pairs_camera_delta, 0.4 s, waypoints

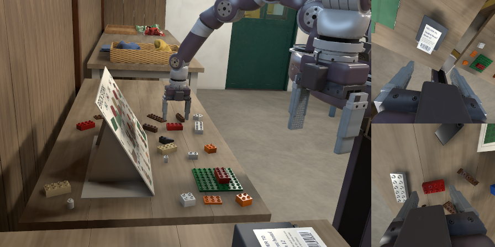R -40 -29 1410, -7 93 35, -97 1 -23, 79. L 219 16 581, -7 93 35, -43 -34 83, 94. Base. Camera 525, 7 -93 -35

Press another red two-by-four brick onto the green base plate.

R: position x=-1 y=+1 z=-2 | L: position x=+0 y=+0 z=+0
